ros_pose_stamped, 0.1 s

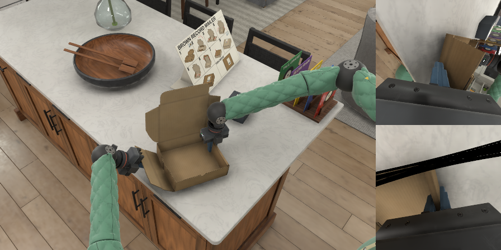R 824 9 935, 2 7 -100, -20 -98 -8, 9. L 875 284 972, -16 -75 -65, -14 -63 76, 0. Base. Camera 141 614 2049, 56 -39 -73, -58 -82 0
right_pose: {position: {x: 0.8242, y: 0.0092, z: 0.9345}, orientation: {x: -0.994, y: 0.101, z: -0.007, w: 0.037}}
right_gripper: {position: 0.0089}
left_pose: {position: {x: 0.8746, y: 0.2843, z: 0.9724}, orientation: {x: 0.903, y: -0.095, z: -0.043, w: 0.418}}
left_gripper: {position: 0.0000}
base: {forward: 0.0000, left: 0.0000, turn_left: 0.000}

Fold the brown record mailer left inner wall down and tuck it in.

right_pose: {position: {x: 0.8249, y: 0.0113, z: 0.9328}, orientation: {x: -0.995, y: 0.101, z: 0.000, w: 0.006}}
right_gripper: {position: 0.0000}
left_pose: {position: {x: 0.8719, y: 0.2656, z: 0.9755}, orientation: {x: 0.909, y: -0.094, z: -0.045, w: 0.403}}
left_gripper: {position: 0.0001}
